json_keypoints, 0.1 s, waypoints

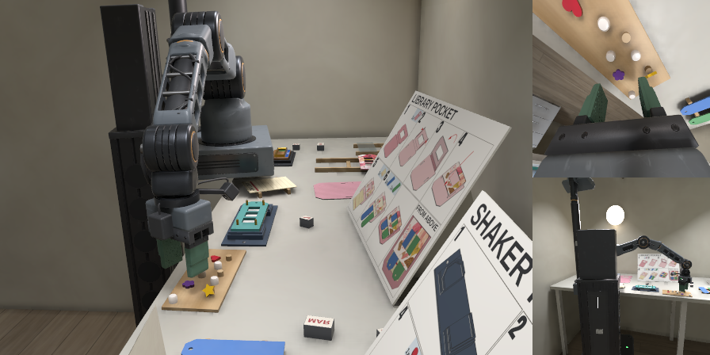R 4 -594 53, 1 -1 -100, 76 -65 1, 50. Base. Camera 120 -1320 401, 3 96 -28, 100 -5 -5
{"arm": {"points": [3.2, -593.3, 173.1, -22.4, -571.4, 52.7, 30.8, -617.1, 53.5]}, "base": [0.0, 0.0, 0.000]}

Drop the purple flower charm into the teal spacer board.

{"arm": {"points": [4.6, -591.1, 166.5, -22.4, -573.5, 46.1, 33.9, -610.1, 46.9]}, "base": [0.2, 0.0, 0.000]}
